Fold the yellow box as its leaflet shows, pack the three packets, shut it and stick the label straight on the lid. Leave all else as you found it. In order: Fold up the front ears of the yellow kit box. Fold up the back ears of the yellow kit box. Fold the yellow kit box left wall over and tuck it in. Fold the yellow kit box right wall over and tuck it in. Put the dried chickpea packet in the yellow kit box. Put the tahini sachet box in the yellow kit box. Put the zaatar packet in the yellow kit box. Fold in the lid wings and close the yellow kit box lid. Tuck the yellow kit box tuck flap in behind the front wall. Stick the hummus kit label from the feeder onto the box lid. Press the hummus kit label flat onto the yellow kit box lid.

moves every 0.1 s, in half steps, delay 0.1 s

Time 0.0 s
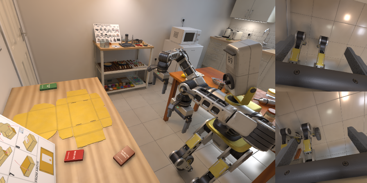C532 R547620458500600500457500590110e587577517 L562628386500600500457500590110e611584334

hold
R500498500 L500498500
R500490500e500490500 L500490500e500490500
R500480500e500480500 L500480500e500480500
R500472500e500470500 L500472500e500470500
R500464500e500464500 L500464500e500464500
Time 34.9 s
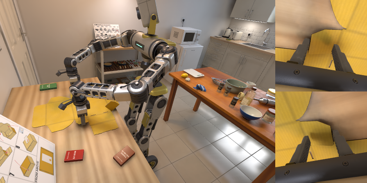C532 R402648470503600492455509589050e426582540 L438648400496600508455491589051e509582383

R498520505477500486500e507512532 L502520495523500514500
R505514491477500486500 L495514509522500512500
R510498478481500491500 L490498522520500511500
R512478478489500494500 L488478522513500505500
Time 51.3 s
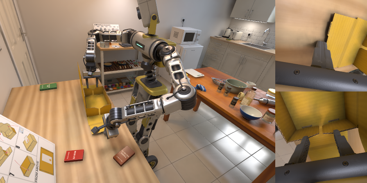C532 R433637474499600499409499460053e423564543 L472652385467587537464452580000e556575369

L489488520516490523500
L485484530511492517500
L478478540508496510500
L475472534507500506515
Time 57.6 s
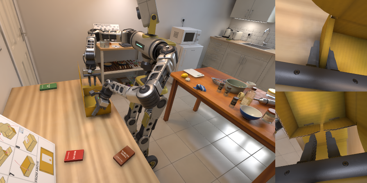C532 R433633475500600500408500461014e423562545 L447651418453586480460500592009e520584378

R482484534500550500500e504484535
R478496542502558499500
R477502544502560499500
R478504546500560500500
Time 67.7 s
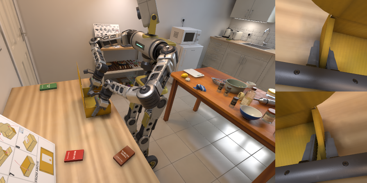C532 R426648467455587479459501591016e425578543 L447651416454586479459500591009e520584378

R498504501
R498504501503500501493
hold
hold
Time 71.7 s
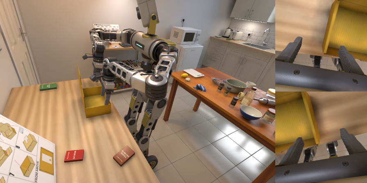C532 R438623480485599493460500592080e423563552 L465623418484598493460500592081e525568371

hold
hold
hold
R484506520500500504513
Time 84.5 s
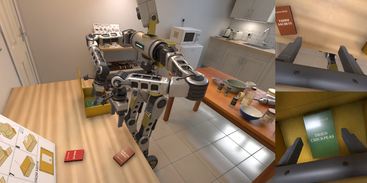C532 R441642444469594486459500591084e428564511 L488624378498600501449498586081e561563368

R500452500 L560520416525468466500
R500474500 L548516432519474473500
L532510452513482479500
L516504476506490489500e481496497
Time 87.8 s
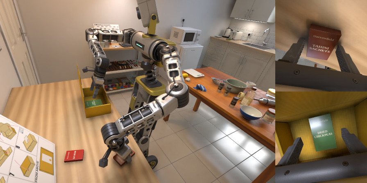C532 R441632444469594486459500591084e427557512 L499652353523594526426500567069e546573368

L500500500500500500497
hold
L500500500500500500497
hold
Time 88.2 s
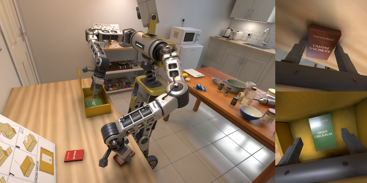C532 R441632444469594486459500591084e427557512 L499652353523594526426500567063e547573368

L500500500500500500497
hold
L500500500500500500497
hold
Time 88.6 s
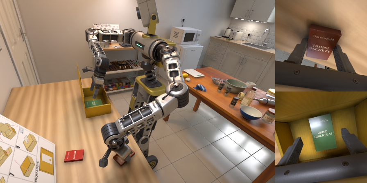C532 R441632444469594486459500591084e427557512 L499652353523594526426500567057e547573368

L500500500500500500497
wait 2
R496494526 L500474500
R490488554 L500448500
R483482583 L495438509498506501500
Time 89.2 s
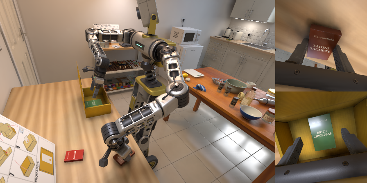C532 R441631446469594487459500591084e427556514 L499650353523594526426499567054e547572368

R480478602 L489442520499518503500
R477474611e488474611 L480460535502538504500
R479474615e497472623 L474478548503556507500
R480476613e510480622 L470488554501564508500
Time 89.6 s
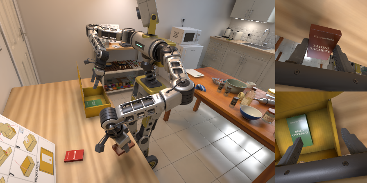C532 R436626467469594486459500591084e423552536 L497639357525594522437498578054e549568367

R482478603 L468492557501566508500
R486484580 L466494560502566510500e476494499
R489490557 L466492558502564510500
R493494529 L465492556502564510500
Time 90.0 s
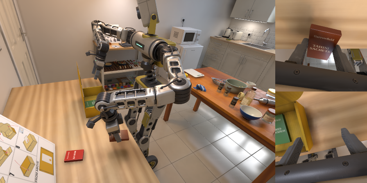C532 R433622489469594486459500591084e426549562 L490637370526596510483495598054e546567367

R497498508 L466492558504564509500
L464494559502564510500
L463492557501564508500
L464492559501564508500
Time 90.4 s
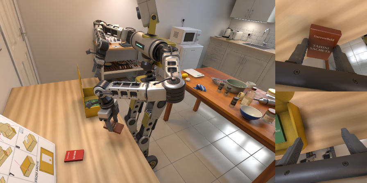C532 R432621493469594486459500591084e428549566 L482635383521598499533494594054e540567368

L464492559502564510500
L464492559501566508500e462496507
L464492559499566507500e456494510
L464492559496564506500e450498515
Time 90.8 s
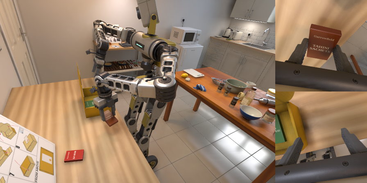C532 R432621493469594486459500591084e428549566 L474633396512599491575497566054e532568369

L464492559493564505500e450496515
L463492557491564504500
L463492557491564504500
L464492559493564503500
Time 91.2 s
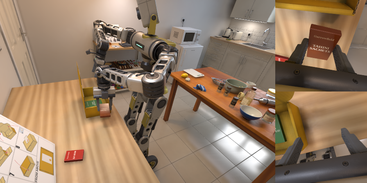C532 R432621493469594486459500591084e428550566 L466631409501598483598502522054e520567373

L465492560493566503500
L462492559491566504500
L462492559491564504500
L465490560493564503500
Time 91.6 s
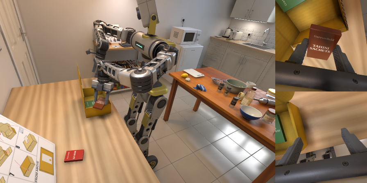C532 R432621493469594486459500591084e428549566 L458630422489597478596505471054e509566378

L463490561493564503500
L463492561491564504500
L465492560491564504500e463482531
L469492554493558503500
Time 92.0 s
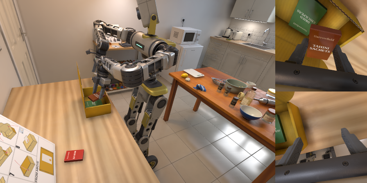C532 R432621493469594486459500591084e428549566 L450628436476595481570503429054e500564385

L474492546494548502500
L486496528498526501500
L495498509500508500500
hold
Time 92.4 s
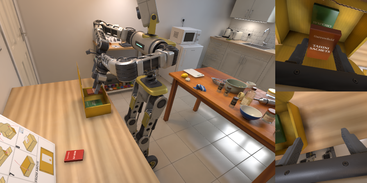C532 R432621493469594486459500591084e428549566 L444626445469594486542500409054e495562390

hold
L491522493
L480544489
L483562490
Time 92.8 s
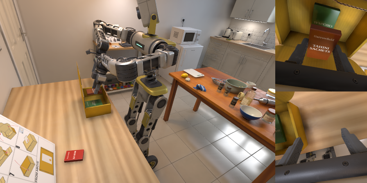C532 R432621493469594486459500591084e428549566 L443628445469594486541500409054e495563390

L491570495
L497560499
L500544500
L500534500
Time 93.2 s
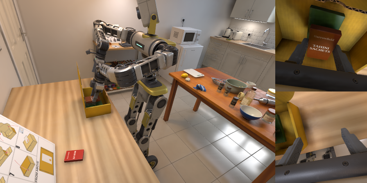C532 R432621493469594486459500591084e428549566 L441642443469594486541500409054e494570392

L500528500498502501515
L500516500
L500504500500500500500
hold
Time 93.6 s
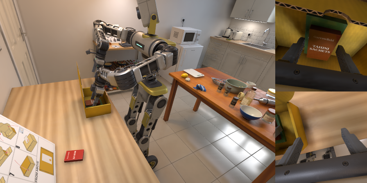C532 R432621493469594486459500591084e428549566 L441648443469594486541500409069e494574393

hold
hold
L500474500
L500446500
L500428500
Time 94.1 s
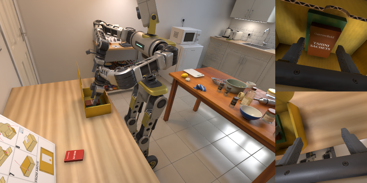C532 R432621493469594486459500591084e428549566 L441644443469594486541500409069e494573393

L500420500500498500505
L500408500504490500500
L502398499509480501500
Re500498500 L508394492511474500500e510444487
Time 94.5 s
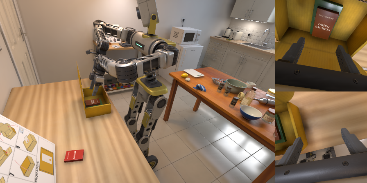C532 R432621493469594486459500591084e428549566 L441625443469594487546502411069e495564390

L513400484511470500500
L523426471513460501500
L535454455516450502500
L545476438519444503500
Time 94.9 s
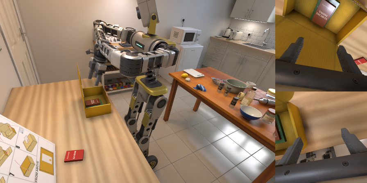C532 R432621493469594486459500591084e428549566 L445606439472595488568511427074e499554386

L554492427520442502500
L559500423520440502500
L560500421520440502500
L560500421520440502500
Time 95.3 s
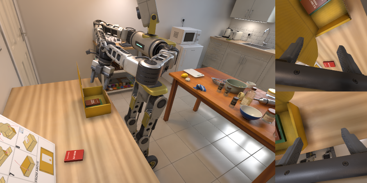C532 R432621493469594486459500591084e428549566 L457604422474596491592521467074e516555374

L558502421520440502500e605502471
L551502420519440503500
L542500419519440503500
L526500417519440503500
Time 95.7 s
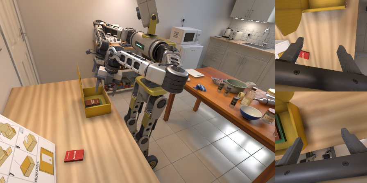C532 R432621493469594486459500591084e428549566 L469604404475597494595525516074e539557367

L509500414519440505500
L489500411518440506500
L475500411518440506500
L467500410518440506500
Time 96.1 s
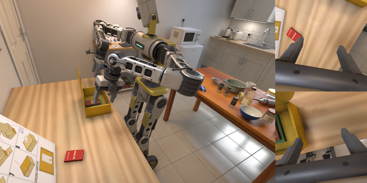C532 R432621493469594486459500591084e428549566 L470604385474596497576523560074e553558367

L463500407516440506500
L459500409516440506500
L462504414516438506500e471500499
L468518424516440506500e474500500
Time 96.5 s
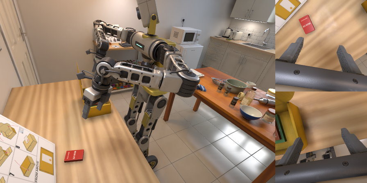C532 R432621493469594486459500591084e428549566 L461604365471596497539515591074e550559367

L473532435516444506500
L478560453511454506500
L484584468509464505500
L493598483507472506500
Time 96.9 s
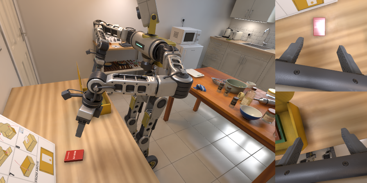C532 R432621493469594486459500591084e428549566 L456614352468595496500505600074e545561367

L498598496504476505500
L501580502503482503500
L498554501503486503500
L500528500
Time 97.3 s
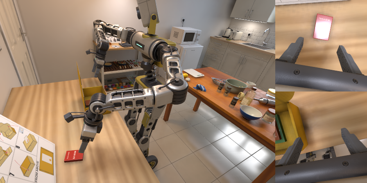C532 R432621493469594486459500591084e428549566 L455633351467594494483500599074e543568368

hold
hold
hold
L489516500e483502501
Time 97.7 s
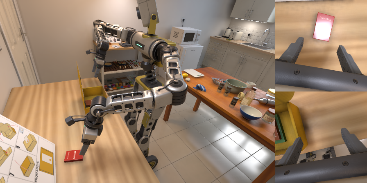C532 R432621493469594486459500591084e428549566 L455635351466594494481500598074e543570368

L478532499e471506503
L469544498
L466550497
L469546498
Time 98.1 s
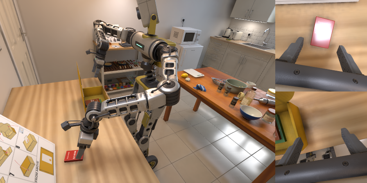C532 R432621493469594486459500591084e428549566 L450643350466594494482500598074e538572369

L475536497
L479530496
L483526496
L488514498
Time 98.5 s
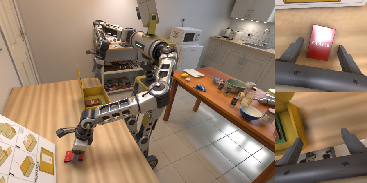C532 R432621493469594486459500591084e428549566 L445651349466594494482500598074e530577372

hold
hold
L500500500500500500497
L500500500500500500496
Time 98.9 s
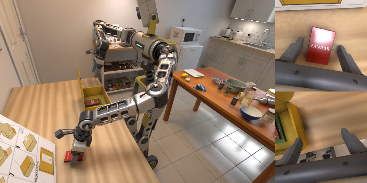C532 R432621493469594486459500591084e428549566 L444652349466594494482500598072e528578372

L500500500500500500497
hold
L502500499500500500497
hold
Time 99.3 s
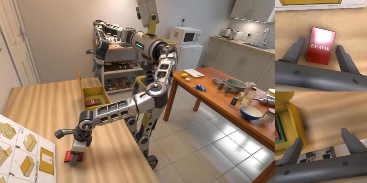C532 R432621493469594486459500591084e428549566 L444652349466594494482500598066e528578372

L500500500500500500497
hold
L498500501500500500497
hold
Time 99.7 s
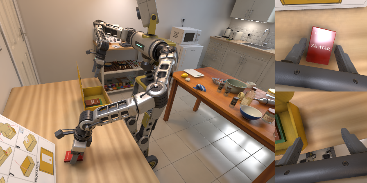C532 R432621493469594486459500591084e428549566 L444652349466594494482500598060e528578372

L500500500500500500497
hold
L500500500500500500497
hold
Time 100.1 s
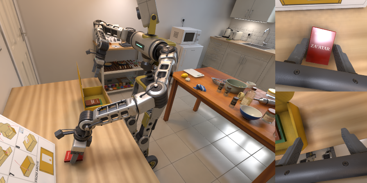C532 R432621493469594486459500591084e428549566 L444652349466594494482500598054e528578372

L500500500500500500497
hold
L500500500500500500497
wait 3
L500476500
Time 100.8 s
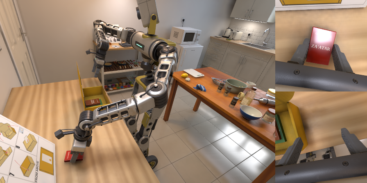C532 R432621493469594486459500591084e428549566 L444652349466594494482500598049e528578372

L500450500
L500434500
L500426500
L500412500500498500500
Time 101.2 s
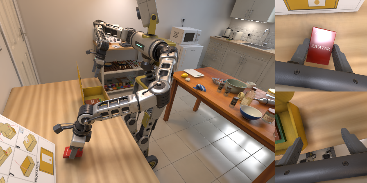C532 R432621493469594486459500591084e428549566 L444643349466594494482500598049e530574371

L500400500e509456490
L501392502500498500500e510452492
L505390507500498500500e510458494
L519400529502496499500e523464493
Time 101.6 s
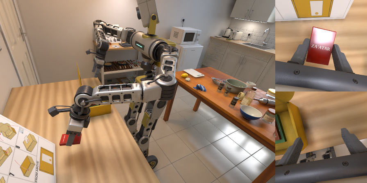C532 R432621493469594486459500591084e428549566 L444622349466594493480500598049e533565369

L533418553502496499500e536470492
L545452576500494500500e549482492
L554480592500494500500e554490495
L559496599500494500500
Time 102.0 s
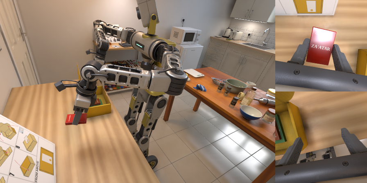C532 R432621493469594486459500591084e428549566 L450604360466594492477500597049e541559367

L558500602502494499500
L556502602502494499500
L552504604502494499500
L534504607502494499500
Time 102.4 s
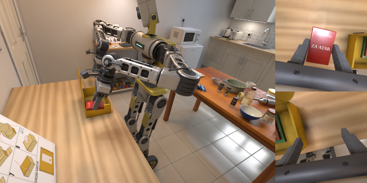C532 R432621493469594486459500591084e428549566 L463603382467594490472500596049e550558367

L510502611502494499500
L480502613501496497500e409492506
L458502607501496497500e384490514
L448500602500494500500e373494529
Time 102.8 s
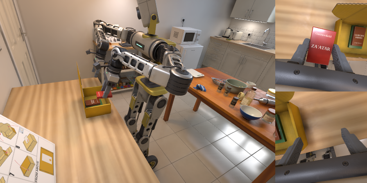C532 R432621493469594486459500591084e428549566 L466603406468594489468500595049e540558367

L442502600500494500500e373498543
L440500599500494500500e378494556
L441504598503494501500
L447524592503494501500
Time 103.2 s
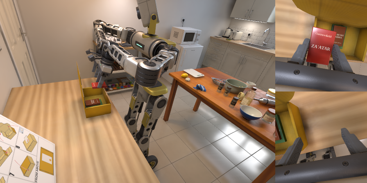C532 R432621493469594487459500591084e428549566 L454603429469594487463501593049e512556377

L456550575500496500500
L474578546500498500500
L490590517501498502500
L499578503e503538501
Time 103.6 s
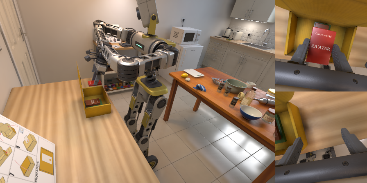C532 R432621493469594486459500591084e428549566 L445614445469594486460501592049e496562389

L502554499e502524504
L500528500500500500500e502510499
Le500502500
hold
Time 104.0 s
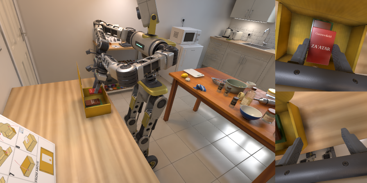C532 R432621493469594486459500591084e428549566 L444626445469594486459500591049e496568390

hold
hold
L490518496
L481538491
L484552492
